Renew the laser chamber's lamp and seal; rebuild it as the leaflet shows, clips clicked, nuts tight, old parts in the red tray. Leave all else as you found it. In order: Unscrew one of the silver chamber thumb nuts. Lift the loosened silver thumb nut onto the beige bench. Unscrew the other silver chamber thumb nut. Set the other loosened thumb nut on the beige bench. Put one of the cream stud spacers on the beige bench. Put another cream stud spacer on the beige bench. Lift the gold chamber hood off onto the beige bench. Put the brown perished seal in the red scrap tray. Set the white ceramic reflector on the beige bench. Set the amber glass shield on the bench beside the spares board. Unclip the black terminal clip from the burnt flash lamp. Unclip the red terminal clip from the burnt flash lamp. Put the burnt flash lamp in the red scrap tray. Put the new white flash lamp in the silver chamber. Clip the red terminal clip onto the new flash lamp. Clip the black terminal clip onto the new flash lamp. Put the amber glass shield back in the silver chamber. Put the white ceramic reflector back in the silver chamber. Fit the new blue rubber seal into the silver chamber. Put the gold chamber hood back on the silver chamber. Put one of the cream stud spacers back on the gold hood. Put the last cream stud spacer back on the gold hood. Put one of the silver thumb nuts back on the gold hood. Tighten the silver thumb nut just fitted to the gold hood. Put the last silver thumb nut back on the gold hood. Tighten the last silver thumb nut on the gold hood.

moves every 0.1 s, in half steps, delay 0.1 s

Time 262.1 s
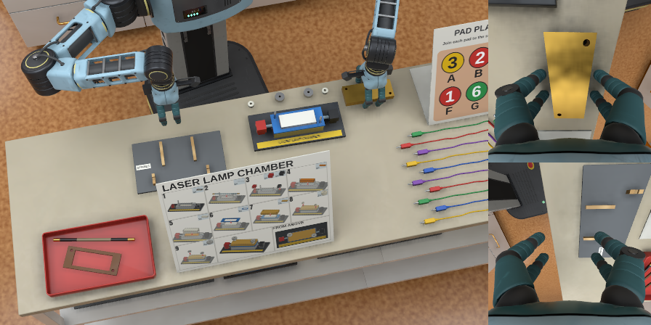C567 R440921470500600500516500401070t519457631i519543631m481543631r481457631e367885476 L579951497500600500482500598063t519540631i519460631m481460631r481540631e585895573

Lt500495500i500501500m500505500r500495500
Li500508499m500508499r500492499
Lt500489499i500518497m500518497r500482497
Lt500484496i500527493m500527493r500474493
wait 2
Lt500485497
L500488500
L500472500
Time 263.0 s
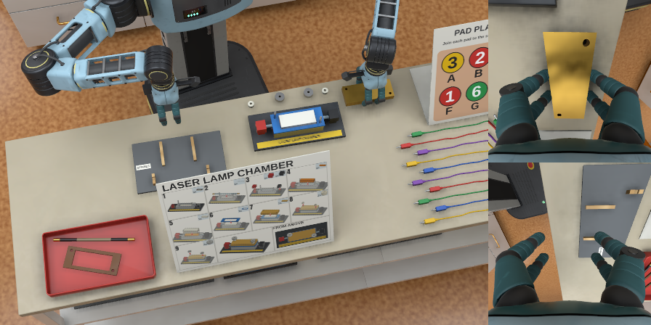C567 R441921470500600500516500401070t519457631i519543631m481543631r481457631e367885477 L579951497500600500482500598050t519533630i519467631m481467631r481533631e585895574

L498442500
L496408501e499476492
L483388493e499472480
L461384482e497466466
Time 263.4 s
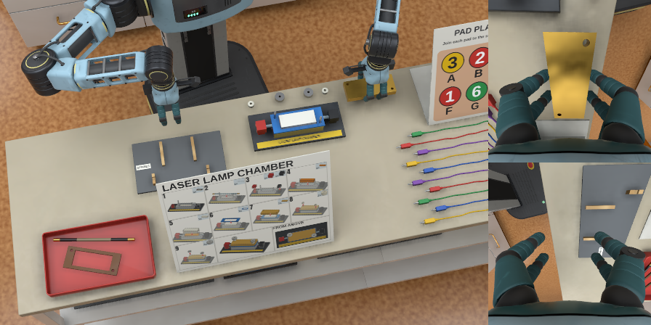C567 R441921470500600500516500401070t519457631i519543631m481543631r481457631e367885477 L579942497500600500482500598050t519533630i519467631m481467631r481533631e585893573

L432404468
L408430456
L390454447
L379472442
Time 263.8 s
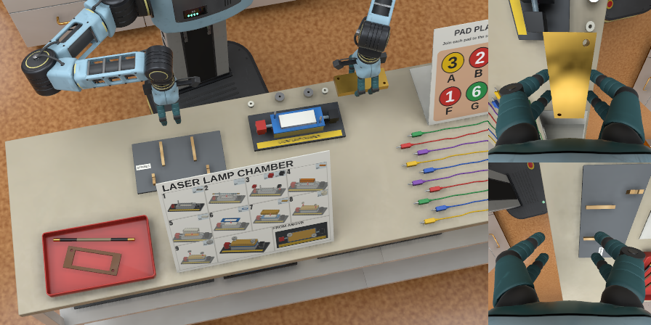C567 R441921470500600500516500401070t519457631i519543631m481543631r481457631e367885476 L568927491500600500482500598050t519533630i519467631m481467631r481533631e584888566

L377482439
L375486439
L375488441
L375490441498502500500
